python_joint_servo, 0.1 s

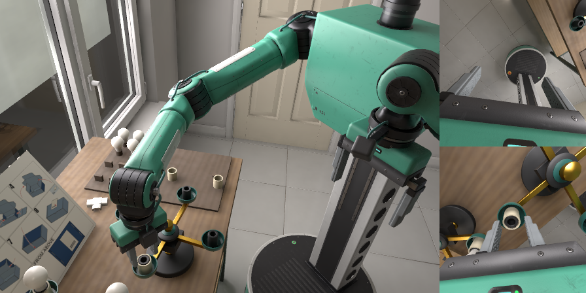R joints 70 7 -71 58 -116 92 129, 719 -19 173, 0 0 -100, -99 -13 0, 42. L joints 101 60 -76 129 -70 105 -107, 411 254 443, 0 0 -100, 0 -100 0, 110. Torso joints 766. Base. Camera 850 454 840, -45 -66 -60, -84 54 4
right.servo_j([1.220, 0.121, -1.236, 1.012, -2.019, 1.611, 2.257])
right.gripper.move(0.042)
left.servo_j([1.769, 1.048, -1.323, 2.258, -1.221, 1.825, -1.873])
left.gripper.move(0.110)
torso.move(0.766)
base.move(0.000, 0.000, 0.000)

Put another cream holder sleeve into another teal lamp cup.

right.servo_j([1.221, 0.212, -1.218, 1.196, -1.994, 1.680, 2.334])
left.servo_j([1.770, 1.046, -1.323, 2.259, -1.221, 1.826, -1.871])
